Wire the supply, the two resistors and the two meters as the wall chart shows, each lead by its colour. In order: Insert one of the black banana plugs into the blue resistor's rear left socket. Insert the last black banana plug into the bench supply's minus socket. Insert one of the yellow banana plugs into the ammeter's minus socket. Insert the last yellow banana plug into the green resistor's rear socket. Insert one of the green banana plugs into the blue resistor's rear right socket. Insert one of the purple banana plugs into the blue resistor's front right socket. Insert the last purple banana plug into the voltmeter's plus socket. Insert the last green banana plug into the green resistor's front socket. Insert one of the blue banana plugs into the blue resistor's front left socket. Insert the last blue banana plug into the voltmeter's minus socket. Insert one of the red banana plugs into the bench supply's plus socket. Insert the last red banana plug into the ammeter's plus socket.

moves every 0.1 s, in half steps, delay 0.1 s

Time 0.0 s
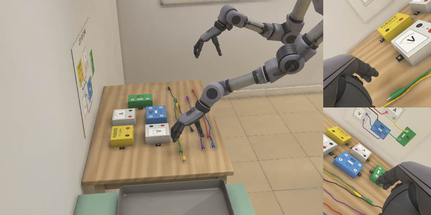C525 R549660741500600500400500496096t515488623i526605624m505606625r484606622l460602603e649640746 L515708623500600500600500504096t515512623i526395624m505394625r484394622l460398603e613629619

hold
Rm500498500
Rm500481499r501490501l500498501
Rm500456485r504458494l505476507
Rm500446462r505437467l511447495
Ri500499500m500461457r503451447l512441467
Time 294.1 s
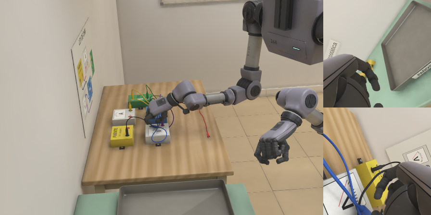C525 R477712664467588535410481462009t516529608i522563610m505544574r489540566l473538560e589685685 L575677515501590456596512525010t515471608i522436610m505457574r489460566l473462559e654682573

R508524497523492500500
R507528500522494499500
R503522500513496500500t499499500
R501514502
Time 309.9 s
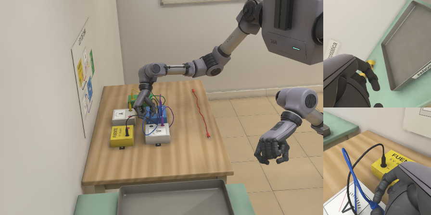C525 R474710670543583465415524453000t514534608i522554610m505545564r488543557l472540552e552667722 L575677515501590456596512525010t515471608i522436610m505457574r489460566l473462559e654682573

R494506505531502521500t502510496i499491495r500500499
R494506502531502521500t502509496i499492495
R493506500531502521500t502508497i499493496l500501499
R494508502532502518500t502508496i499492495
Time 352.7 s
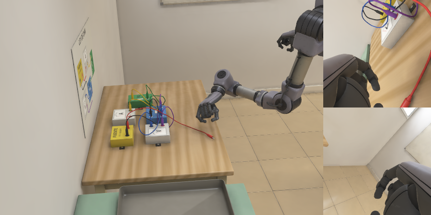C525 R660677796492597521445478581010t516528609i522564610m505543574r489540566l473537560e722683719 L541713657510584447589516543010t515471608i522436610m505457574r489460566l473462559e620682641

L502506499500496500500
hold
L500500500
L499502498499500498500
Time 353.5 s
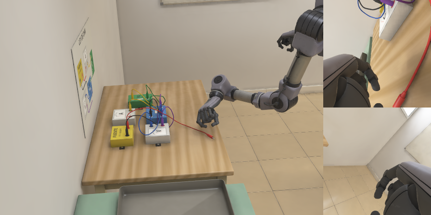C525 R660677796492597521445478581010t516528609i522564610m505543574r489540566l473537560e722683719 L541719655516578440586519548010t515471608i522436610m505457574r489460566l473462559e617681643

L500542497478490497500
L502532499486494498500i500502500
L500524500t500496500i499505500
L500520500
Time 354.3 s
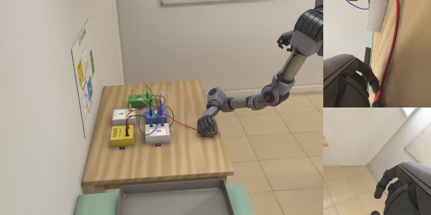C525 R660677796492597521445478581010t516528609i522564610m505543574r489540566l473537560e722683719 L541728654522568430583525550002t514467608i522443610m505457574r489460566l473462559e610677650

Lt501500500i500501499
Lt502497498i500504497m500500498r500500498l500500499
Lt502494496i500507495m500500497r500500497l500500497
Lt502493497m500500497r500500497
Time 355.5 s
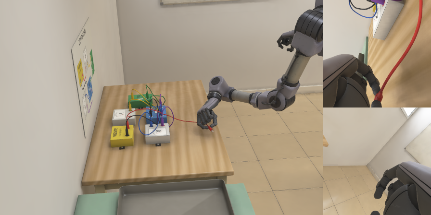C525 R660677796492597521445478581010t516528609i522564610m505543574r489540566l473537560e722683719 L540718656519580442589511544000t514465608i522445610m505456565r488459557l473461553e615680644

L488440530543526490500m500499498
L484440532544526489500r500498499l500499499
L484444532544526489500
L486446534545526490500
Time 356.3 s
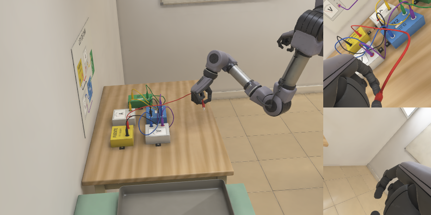C525 R660677796492597521445478581010t516528609i522564610m505543574r489540566l473537560e722683719 L534694673520598495598480501000t514465608i522445610m505455563r488457556l472460551e607681632

L484454538544526489500t504483491i499516489
L484458538543524490500
L489466531535518490500
L491476522525512493500
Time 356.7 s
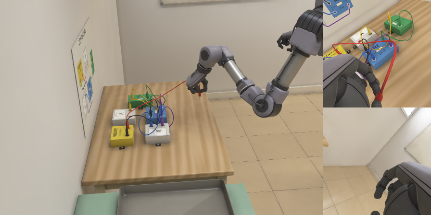C525 R660677796492597521445478581010t516528609i522564610m505543574r489540566l473537560e722683719 L531685682528594520594477476000t514465608i522445610m505455563r488457556l472460551e594676619

L494488512514506495500
Lt504485492i499514490
Lt503490495i499510494
Lt503492496i499508495
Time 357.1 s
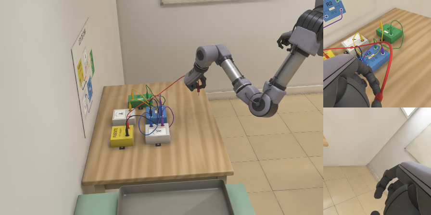C525 R660677796492597521445478581010t516528609i522564610m505543574r489540566l473537560e722683719 L531682684532591527592476470000t514465608i522445610m505455563r488457556l472460551e589673613

hold
hold
hold
L497502500
hold
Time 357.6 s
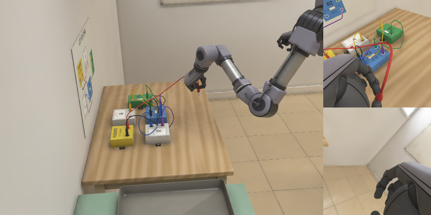C525 R660677796492597521445478581010t516528609i522564610m505543574r489540566l473537560e722683719 L531682684532591527592476470000t514465608i522445610m505455563r488457556l472460551e589673613

L499500498501500502500
hold
L500500500
hold
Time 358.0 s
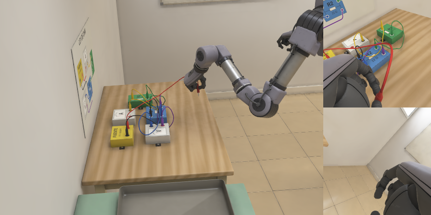C525 R660677796492597521445478581010t516528609i522564610m505543574r489540566l473537560e722683719 L530682684532591527593477470000t514465608i522445610m505455563r488457556l472460551e589673612

B502502500
B508509500
B517519500
B527530500
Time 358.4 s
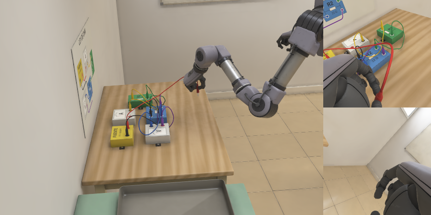C525 R659677796492597521445478581010t516528609i522564610m505543574r489540566l473537560e720683719 L529683684532591527593477470000t514465608i522445610m505455563r488457556l472460551e587673612

B534538500
B538543500
B541546500
B542547500
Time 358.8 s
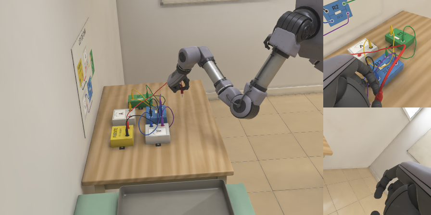C525 R639677795492597521445478580010t516528609i522564610m505543574r489540566l473537560e700683718 L509682683531591527593477470000t514465608i522445610m505455563r488457556l472460551e567673611

B542547501
B538543501
B532536500
B525528500
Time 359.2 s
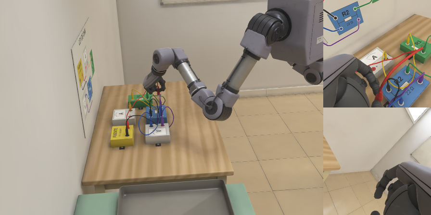C525 R612677794491597521445478580010t516528609i522564610m505543574r489540566l473537560e674683717 L482682682531591527593477471000t514465608i522445610m505455563r488457556l472460551e541673610

B517519500
B508509500
hold
hold
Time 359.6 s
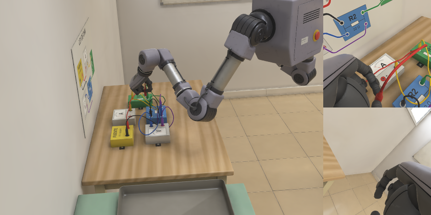C525 R600677794492597521445478580010t516528609i522564610m505543574r489540566l473537560e662683716 L470682682531591527593477470000t514465608i522445610m505455563r488457556l472460551e529673610

hold
hold
hold
hold
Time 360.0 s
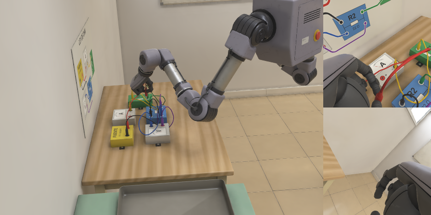C525 R600677794492597521445478580010t516528609i522564610m505543574r489540566l473537560e662683716 L471682682531591527593477471000t514465608i522445610m505455563r488457556l472460551e529673610

L478502507507502500500
L454502515516502498500
L437502520522504496500
L431506522525504496500t503490495i499510494
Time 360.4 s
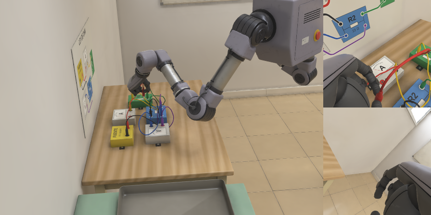C525 R601677794492597521445478580010t516528609i522564610m505543574r489540566l473537560e662683716 L466683683532589532592478468000t514465608i522445610m505455563r488457556l472460551e526671609

L428512525526504498500t503488494i499511493
L428518525526504498500t503486493i499513492
L431526525526504498500t504485492i499514490
L437532523526502498500t504483491i499516489
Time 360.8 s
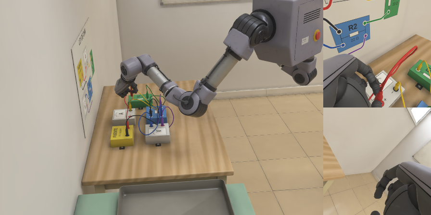C525 R600677794492597521445478580010t516528609i522564610m505543574r489540566l473537560e662683716 L451685689537581545590481461000t514465608i522445610m505455563r488457556l472460551e519666609

L447534520520502497500
L459530516514502499500
L476518511
hold
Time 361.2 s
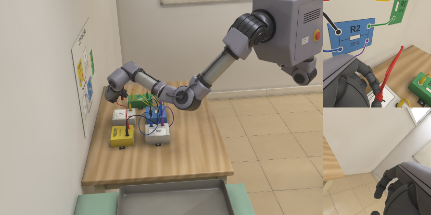C525 R600677794492597521445478580010t516528609i522564610m505543574r489540566l473537560e662683716 L440691694540573556589485456000t514465608i522445610m505455563r488457556l472460551e514662616

Lt504485492i499514490
Lt503490495i499510494
Lt503492496i499508495
hold
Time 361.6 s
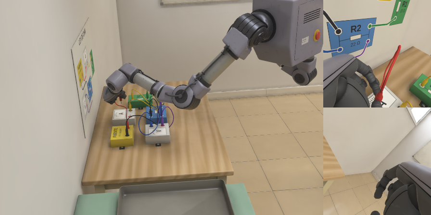C525 R600677794492597521445478580010t516528609i522564610m505543574r489540566l473537560e662683716 L439692694539573556589486456000t514465608i522445610m505455563r488457556l472460551e514662617

hold
L503500500
hold
hold
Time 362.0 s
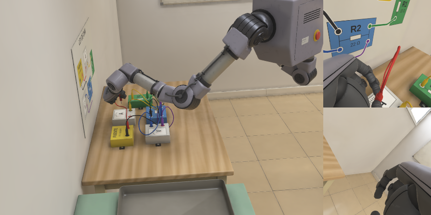C525 R600677794492597521445478580010t516528609i522564610m505543574r489540566l473537560e662683716 L439692694539573557589486457000t514465608i522445610m505455563r488457556l472460551e514662617

hold
L509512498
L519526495
L521536494
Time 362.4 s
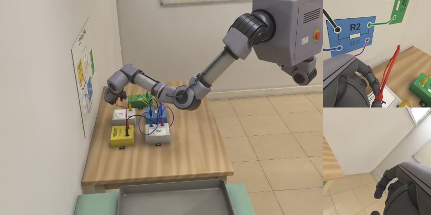C525 R600677794492597521445478580010t516528609i522564610m505543574r489540566l473537560e662683716 L441693694539573556589486457000t514465608i522445610m505455563r488457556l472460551e515663616

L515538496
L509540498
L507538500
L504538499
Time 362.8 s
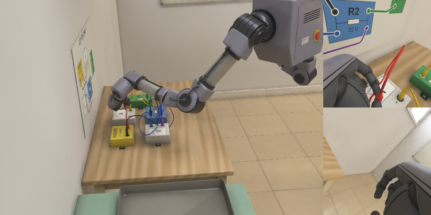C525 R600677794492597521445478580010t516528609i522564610m505543574r489540566l473537560e662683716 L444701693539573557589486457000t514465608i522445610m505455563r488457556l472460551e518666615

L503534500
L501520502
hold
hold
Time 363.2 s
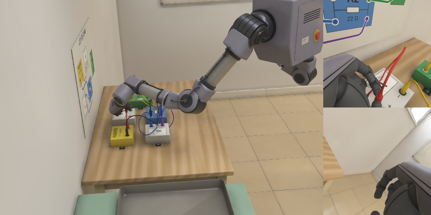C525 R600677794492597521445478580010t516528609i522564610m505543574r489540566l473537560e662683716 L444707693539573557589486457000t514465608i522445610m505455563r488457556l472460551e519667616

hold
hold
hold
hold
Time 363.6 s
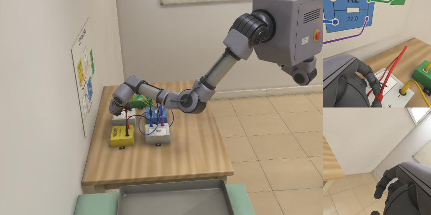C525 R600677794492597521445478580010t516528609i522564610m505543574r489540566l473537560e662683716 L444707693539573557589486457000t514465608i522445610m505455563r488457556l472460551e519667616

hold
hold
L510504513503500500500
L520508525504500502500
L520518525504500502500
